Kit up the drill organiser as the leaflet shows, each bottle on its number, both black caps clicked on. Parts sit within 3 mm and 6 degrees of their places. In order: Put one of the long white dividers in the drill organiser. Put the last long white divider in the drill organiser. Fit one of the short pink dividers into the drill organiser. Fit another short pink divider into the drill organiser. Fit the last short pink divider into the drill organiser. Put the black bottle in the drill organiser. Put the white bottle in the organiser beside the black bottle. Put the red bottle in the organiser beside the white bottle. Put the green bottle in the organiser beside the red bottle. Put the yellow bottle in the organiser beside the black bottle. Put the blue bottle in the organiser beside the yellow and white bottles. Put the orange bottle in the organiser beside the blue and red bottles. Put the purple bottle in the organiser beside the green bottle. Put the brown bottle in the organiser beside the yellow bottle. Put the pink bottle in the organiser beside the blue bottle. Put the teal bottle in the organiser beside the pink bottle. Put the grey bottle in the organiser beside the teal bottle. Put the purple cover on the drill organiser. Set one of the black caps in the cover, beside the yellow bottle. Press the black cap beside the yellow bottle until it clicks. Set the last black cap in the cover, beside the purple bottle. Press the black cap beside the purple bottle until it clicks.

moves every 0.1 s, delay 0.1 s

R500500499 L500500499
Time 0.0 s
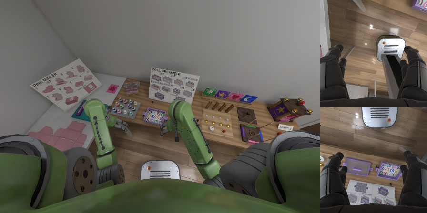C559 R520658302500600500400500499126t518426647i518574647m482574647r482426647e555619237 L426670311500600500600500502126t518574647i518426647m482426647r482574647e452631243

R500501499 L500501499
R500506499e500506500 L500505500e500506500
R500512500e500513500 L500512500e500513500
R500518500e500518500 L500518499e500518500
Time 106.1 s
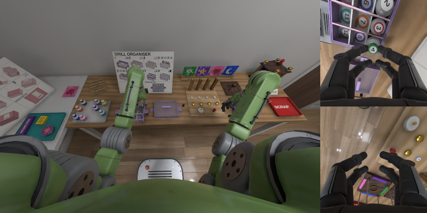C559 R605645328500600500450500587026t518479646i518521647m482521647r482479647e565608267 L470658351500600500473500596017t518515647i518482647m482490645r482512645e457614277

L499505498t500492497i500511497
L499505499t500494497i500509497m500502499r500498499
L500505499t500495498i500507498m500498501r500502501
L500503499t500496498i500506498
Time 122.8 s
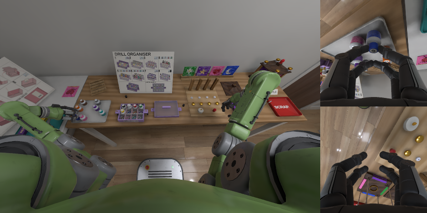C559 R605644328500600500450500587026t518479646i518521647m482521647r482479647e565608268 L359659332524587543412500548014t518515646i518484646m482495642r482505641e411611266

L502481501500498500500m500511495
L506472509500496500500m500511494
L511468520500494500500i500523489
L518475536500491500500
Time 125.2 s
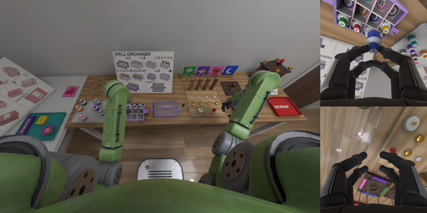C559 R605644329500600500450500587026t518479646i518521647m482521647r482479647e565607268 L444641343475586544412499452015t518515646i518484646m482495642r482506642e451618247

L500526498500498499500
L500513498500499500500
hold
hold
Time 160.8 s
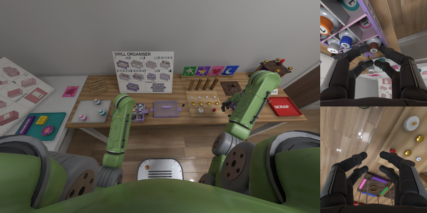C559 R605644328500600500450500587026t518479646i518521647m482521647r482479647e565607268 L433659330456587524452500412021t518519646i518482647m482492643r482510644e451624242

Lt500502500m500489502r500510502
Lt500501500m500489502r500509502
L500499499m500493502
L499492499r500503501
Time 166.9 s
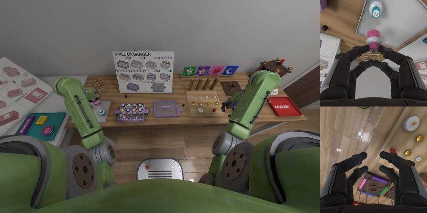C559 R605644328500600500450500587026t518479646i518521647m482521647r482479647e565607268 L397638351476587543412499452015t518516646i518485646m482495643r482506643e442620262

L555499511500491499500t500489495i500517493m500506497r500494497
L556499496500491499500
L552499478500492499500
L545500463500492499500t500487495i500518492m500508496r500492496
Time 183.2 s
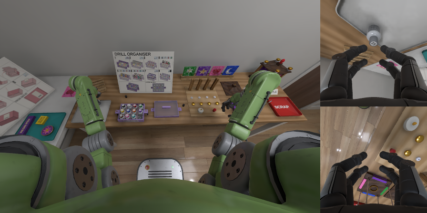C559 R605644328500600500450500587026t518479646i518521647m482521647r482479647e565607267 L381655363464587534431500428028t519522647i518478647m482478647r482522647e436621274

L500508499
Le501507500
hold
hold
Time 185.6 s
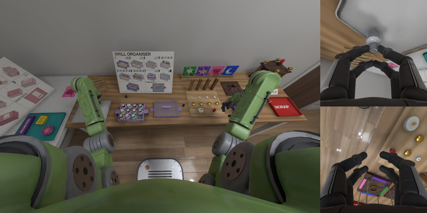C559 R605644328500600500450500587026t518479646i518521647m482521647r482479647e565607267 L383656362464587534431500427014t519515646i518485646m482495642r482505642e437622273

L543481495500504500500t500480491i500530485m500517491r500483491
L551482494500504500500t500481491i500529485
L556482493500505500500i500528486m500516492r500484492
L557482492500505500500t500481492i500527487m500515492r500485492
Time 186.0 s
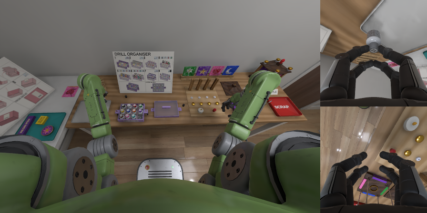C559 R605644328500600500450500587026t518479646i518521647m482521647r482479647e565607267 L399648361465587536428500431014t519515646i518485646m482495642r482505642e443621269

L556484490500505499500t500482492
L556486487500505499500i500526488m500514493r500486493
L556489482499506499500t500483492
L554492477499506499500t500483493i500525489m500513494r500487494
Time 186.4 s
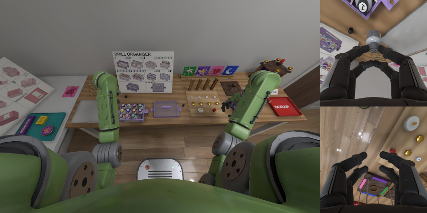C559 R605644328500600500450500587026t518479646i518521647m482521647r482479647e565607267 L424641357468586539423500436014t519515646i518485646m482495642r482505642e450620262

L552497472500505499500
L550500468500505499500t500484493i500524489m500512494r500488494
L547504465499505500500i500523489
L545508465499505500500t500485494i500522491m500510495r500490495
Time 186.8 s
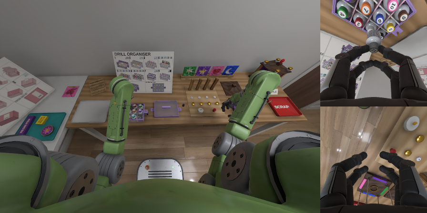C559 R605644328500600500450500587026t518479646i518521647m482521647r482479647e565607268 L446639346471586542418500443015t519515646i518485646m482494642r482505643e452619251

L537514470499504499500t500486494i500521491m500509495r500491495
L528519476499503499500i500520492m500508496r500492496
L516521486t500487495i500519492
L507519494500501499500
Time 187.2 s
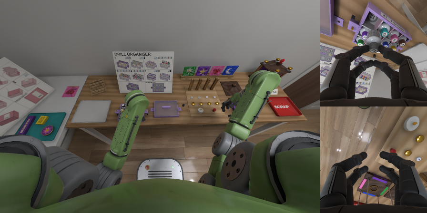C559 R605644328500600500450500587026t518479646i518521647m482521647r482479647e565607268 L463645334473586543415499448015t519515646i518485646m482494642r482506642e450620242

L501512498
hold
Lm500507497r500493497
Li500518493
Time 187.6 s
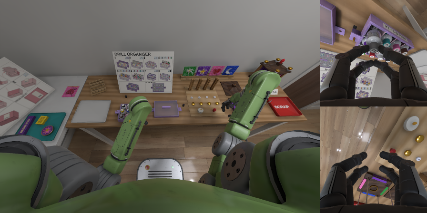C559 R605644328500600500450500587026t518479646i518521647m482521647r482479647e565607268 L464650332474587543414500448015t519516646i518485646m482494642r482506643e449621240

hold
L500499498t500488495i500517493m500506497r500494497
L500500498
L499502498m500505498r500495498
L499504498t500489496
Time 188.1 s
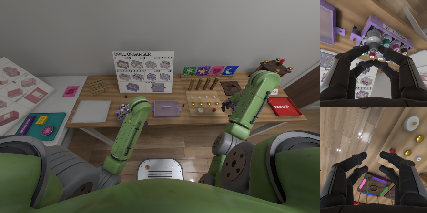C559 R605644328500600500450500587026t518479646i518521647m482521647r482479647e565607268 L465651332474587543414500448015t519516646i518484646m482494643r482506643e449621239

L499505499
L499505499
L499505499i500516494
L500505499i500515494m500504498r500496498
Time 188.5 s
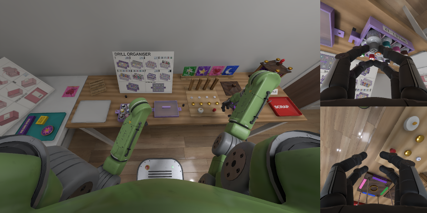C559 R605644328500600500450500587026t518479646i518521647m482521647r482479647e565607268 L464653332474587543414500448015t519516646i518485646m482494643r482506643e449622239

L500505499
L500505499t500490496i500514495
L499505499
L499505499
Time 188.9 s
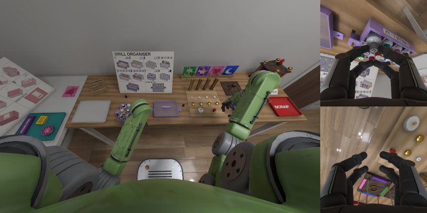C559 R605644328500600500450500587026t518479646i518521647m482521647r482479647e565607268 L464655332474587543414500448015t519516646i518484646m482494643r482506643e449623238

L499505499
L500505499
L500504499
L500504499
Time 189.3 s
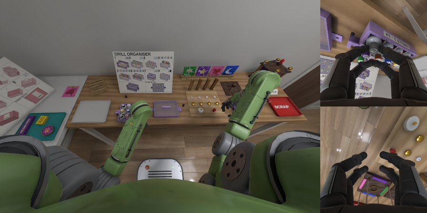C559 R605644328500600500450500587026t518479646i518521647m482521647r482479647e565607268 L464658332474587543414500448015t519516646i518484647m482494643r482506643e449623238

hold
hold
L499500498
hold
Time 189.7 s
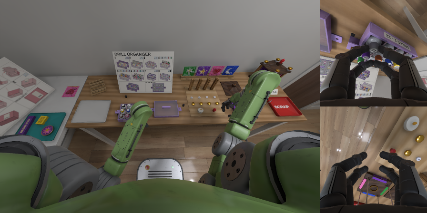C559 R605644328500600500450500587026t518479646i518521647m482521647r482479647e565607268 L465659332474587543414500448015t519516646i518484647m482494643r482506643e448624238

Lt500492497i500511496m500503499r500497499
L499499499t500497499i500504499m500501500r500499500
Lt500501500i500499500m500499500r500501500
Lt500502500i500499500m500499500r500501500
L500499499t500502500i500498500m500498500r500502500
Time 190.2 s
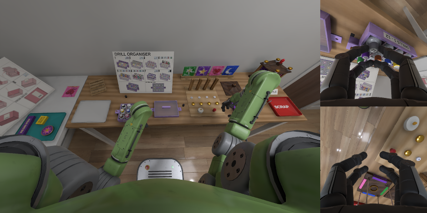C559 R605644328500600500450500587026t518479646i518521647m482521647r482479647e565607268 L464659332474587543414500448018t518517647i518483647m482493643r482507643e448624238

Lt500502500i500498500m500497500r500503500
Lt500505500i500495500m500492501r500508501
Lt500503500i500496500m500490502r500510502
L499499499t500502500m500490503r500510503
L499498499m500493502r500507502
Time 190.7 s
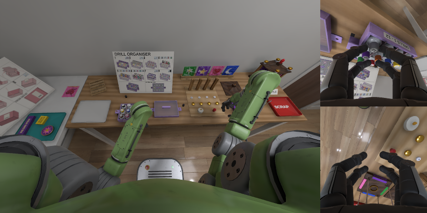C559 R605644328500600500450500587026t518479646i518521647m482521647r482479647e565607268 L464658332474587543414500448027t518522647i518479647m482486644r482514644e448624238

L501491500500499500500
L505486501499497499500m500498501r500503501
L518488506496490497500
L532494511493482494500
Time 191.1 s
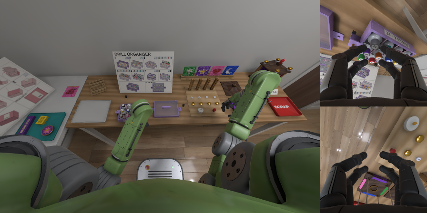C559 R605644328500600500450500587026t518479646i518521647m482521647r482479647e565607268 L465655332474587542415500447028t518522647i518478647m482479646r482521646e449623240

L542496516491476492500m500499500
L544498517490473490500
L544498516491471488500
L542499514492470486500
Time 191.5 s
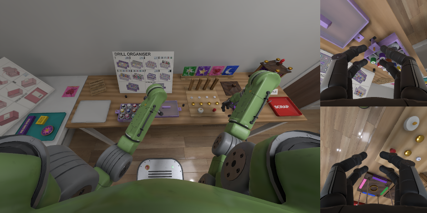C559 R605644328500600500450500587026t518479646i518521647m482521647r482479647e565607268 L482654338473594522437500422028t518522647i518478647m482478647r482522647e461613260

L542499514494470485500
L542501514495471485500
L540503514497474486500
L535507512499477487500
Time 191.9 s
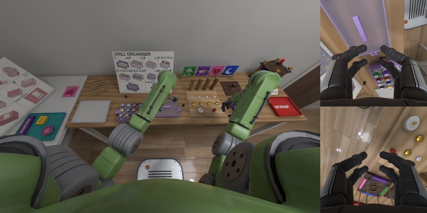C559 R605644328500600500450500587026t518479646i518521647m482521647r482479647e565607267 L501653344486599503476500403028t518522647i518478647m482478647r482522647e470602276

L524512508500484491500
L513515503500491494500
L504512500
hold
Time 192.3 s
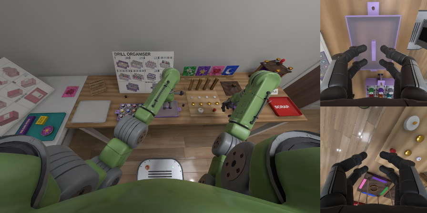C559 R605645328500600500450500587026t518479646i518521647m482521647r482479647e564607267 L512657348499600499501499400028t518522647i518478647m482478647r482522647e474601282

hold
hold
hold
hold
hold
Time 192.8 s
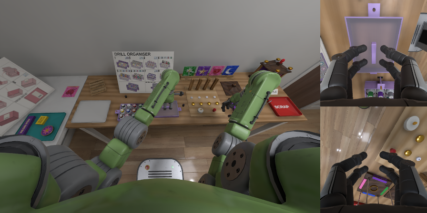C559 R605644328500600500450500587026t518479646i518521647m482521647r482479647e565607267 L512659348500600500502500400028t518522647i518478647m482478647r482522647e473602282

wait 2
L499506499500499500500
L499513499500498500500
L499513499
L499510499
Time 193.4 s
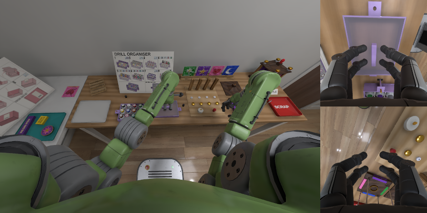C559 R605644328500600500450500587026t518479646i518521647m482521647r482479647e565607267 L512663348500600499503500400028t518522647i518478647m482478647r482522647e473603282

L499505498
L499502498
L499500499
Le500513500
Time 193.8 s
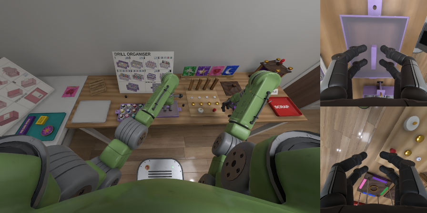C559 R605644328500600500450500587026t518479646i518521647m482521647r482479647e565607267 L512665348500600500503500400028t518522647i518478647m482478647r482522647e473604281

Le500513500
Li500501500
hold
Lt500497500i500504500m500503500r500497500
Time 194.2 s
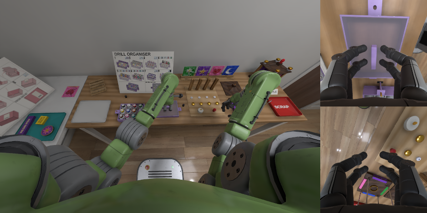C559 R605645328500600500450500587026t518479646i518521647m482521647r482479647e565607267 L512665348500600500503500400028t518522647i518478647m482478647r482522647e473607282

Lt500495500i500506500m500505500r500494500
L499501499t500495500m500505500
Lt500495500i500506500m500505500r500494500
Lt500495500i500506500m500505500r500494500
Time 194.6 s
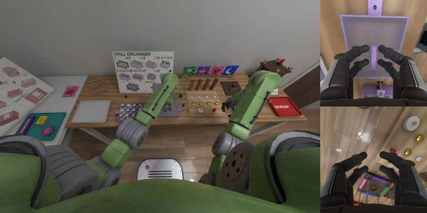C559 R605644328500600500450500587026t518479646i518521647m482521647r482479647e565607267 L512665348500600500503500400018t518517647i518483647m482482647r482517647e473607282

Lt500495500i500506500m500505500r500494500
Lt500495500i500506500m500505500r500494500
Lt500499500i500501500m500505500r500499500
Lt500500499m500503499
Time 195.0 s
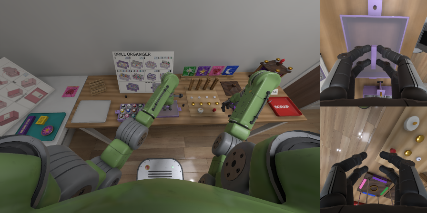C559 R605644328500600500450500587026t518479646i518521647m482521647r482479647e565607268 L512664348500600500503500400009t519513647i518487648m482487647r482513647e473607282

Lt500490496i500514494m500512495r500487494
Lt500482491i500525487m500523488r500475487
L499500499t500476488i500533481m500531482r500467481
L499493499
L498484499
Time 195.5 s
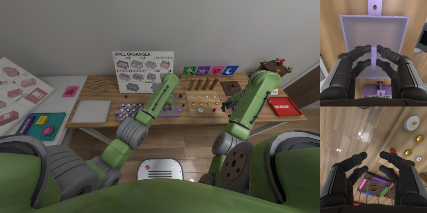C559 R605644328500600500450500587026t518479646i518521647m482521647r482479647e565607267 L512665348500600500503500400006t518511646i518489646m482489646r482511646e473607282

L496472500r500469482e500491502
L492464503
L481461510
L468464517
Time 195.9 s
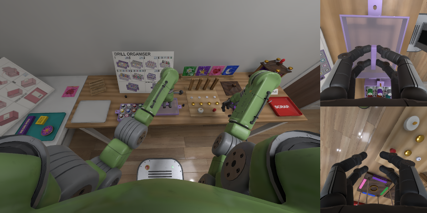C559 R605644328500600500450500587026t518479646i518521647m482521647r482479647e565607267 L511654349500600500503500400006t519511646i518489646m482489646r482511646e473603282

L457476523
L449489524
L444497517
L442498507501501500500
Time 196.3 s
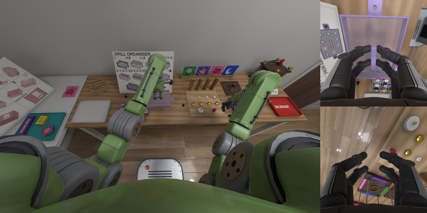C559 R605644328500600500450500587026t518479646i518521647m482521647r482479647e565607267 L494644358500600499503499400006t518511646i518489646m482489646r482511646e467597287

L444498491
L447499477
L452499466500500501500
L456500462
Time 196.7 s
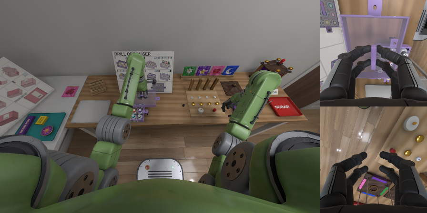C559 R605644328500600500450500587026t518479646i518521647m482521647r482479647e565607267 L470644355501600500502500400006t518511646i518489646m482489646r482511646e457599281

L463504464
L470508470
L481512481
L491515491
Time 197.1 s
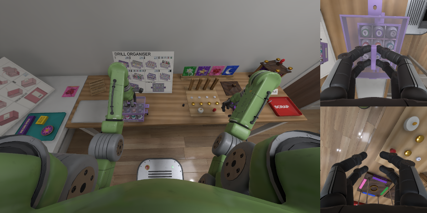C559 R605644328500600500450500587026t518479646i518521647m482521647r482479647e565607268 L454645341501600501502501400006t518511646i518489646m482489646r482511646e452608268

L497510496
hold
hold
L500500499
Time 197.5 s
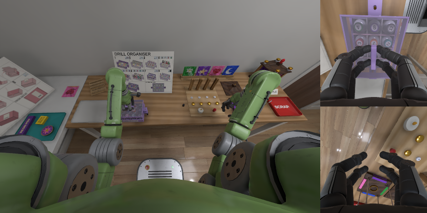C559 R605644328500600500450500587026t518479646i518521647m482521647r482479647e565607267 L452650339500600500502500400006t518511646i518489646m482489646r482511646e451611265

hold
L500499499500501500500
L501500500
L501502500499500500500
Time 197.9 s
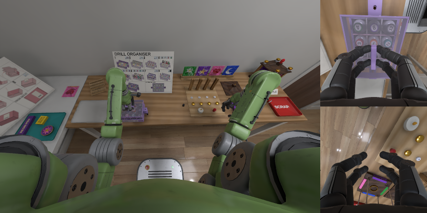C559 R605644328500600500450500587026t518479646i518521647m482521647r482479647e565607268 L452650339500600500501500400006t518511646i518489646m482489646r482511646e451611266

L501504500
L500504499
L499504499
L499503499
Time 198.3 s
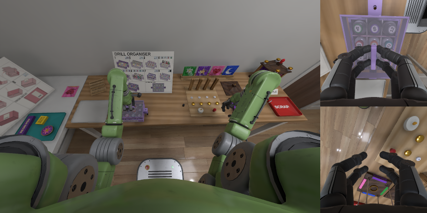C559 R605644328500600500450500587026t518479646i518521647m482521647r482479647e565607267 L452652339500600499502499400006t518511646i518489646m482489646r482511646e451611266

L500503499
L500504499
L500504499
L499504499
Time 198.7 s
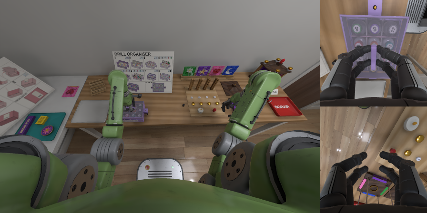C559 R605644328500600500450500587026t518479646i518521647m482521647r482479647e565607268 L452654339500600499502499400006t518511646i518489646m482489646r482511646e451613266

L499505499
L499505499
L500503499m500531481r500470483
hold
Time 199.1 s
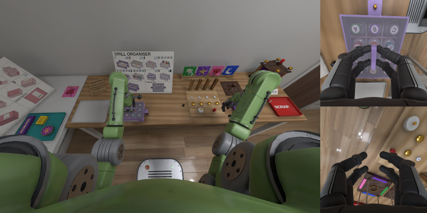C559 R605644328500600500450500587026t518479646i518521647m482521647r482479647e565607268 L452656339500600499502499400006t518511646i518489646m482489646r482511646e451614266

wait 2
Lt500486494i500520491m500520491r500481491
L499500499t500498499i500504499m500504499r500496499
Lt500501500i500499500m500499500r500501500
Lt500501500i500499500m500499500r500501500
Lt500501500i500498500m500498500r500501500
Lt500502500i500498500m500498500r500502500
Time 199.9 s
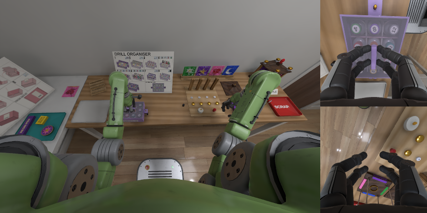C559 R605644328500600500450500587026t518479646i518521647m482521647r482479647e565607268 L452655340500600499502499400010t519513647i518487647m482487647r482513647e451614266

Lt500507500i500492500m500492500r500508500
Lt500509500i500490500m500491500r500509500
Lt500509500i500489500m500490500r500510500
Lt500507500i500492500m500492500r500507500
L500499499t500503499r500505500
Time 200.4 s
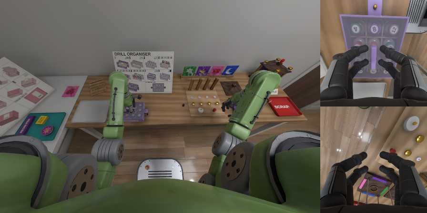C559 R605644328500600500450500587026t518479646i518521647m482521647r482479647e565607268 L452656339500600499502499400026t518522647i518479646m482480646r482521646e451614266

L500492499t500498500i500499500m500499500r500501500
L498485501500499500500t500492498i500510497m500510497r500489497
L492483512500493500500t500484495i500523492m500523492r500476492
L484487524501485500500t500500501i500500501m500500501r500500501
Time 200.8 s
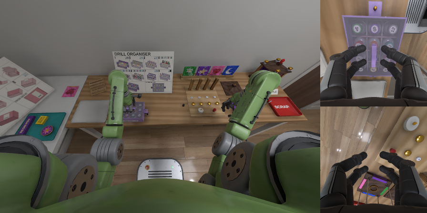C559 R605644328500600500450500587026t518479646i518521647m482521647r482479647e565607268 L452653340500600499502499400028t518522646i518477646m482477646r482523646e451612266

L476497536501477500500t500500501i500499502m500499502r500501501
L470508544501472500500t500508503i500489504m500489504r500511504
L468513548501469500500i500495502m500495502
L469516546501469500500t500503501
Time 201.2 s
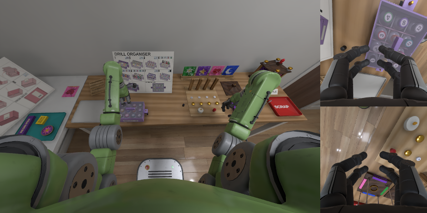C559 R605644328500600500450500587026t518479646i518521647m482521647r482479647e565607268 L443651354500600499532499405020t518518646i518483646m482483646r482517645e448607280

L473518540502473501500
L478520532502478501500
L486520520502485501500
L493518509502492501500
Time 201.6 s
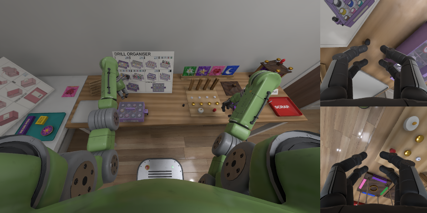C559 R605644328500600500450500587026t518479646i518521647m482521647r482479647e565607267 L432659371501600498567498426026t518521647i518479647m482479647r482520646e443605296

L497511502
hold
L500500498501499500500
hold
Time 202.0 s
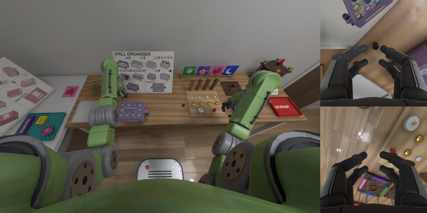C559 R605644328500600500450500587026t518479646i518521647m482521647r482479647e565607267 L430664374500600500572500431026t518521647i518479647m482479647r482520646e442606298

hold
L500504498
L501509496
L501510496
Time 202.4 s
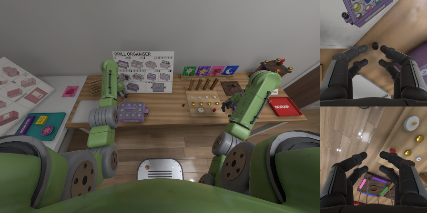C559 R605644328500600500450500587026t518479646i518521647m482521647r482479647e565607267 L430665374500600500573500431026t518521647i518479647m482479647r482520646e442607297

L500508497
L500505499
hold
hold
